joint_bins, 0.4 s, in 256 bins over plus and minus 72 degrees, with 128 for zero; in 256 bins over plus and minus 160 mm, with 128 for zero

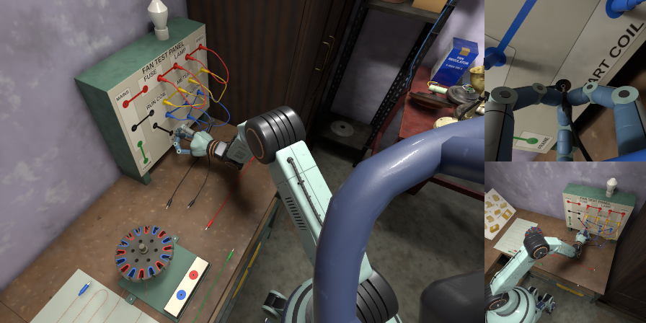R joints 34 47 98 -38 -63 -159, 651 -294 130, 99 0 -13, -13 0 -99, 7, tips 0 -12 131, 11 5 131, -9 4 131. Torso joints 265. Base. Camera 140 236 852, 26 -58 -77, -88 -46 5

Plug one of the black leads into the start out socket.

127 129 124 129 130 129 0 128 132 125 131 125 130 125 125 130 128 128 128 128
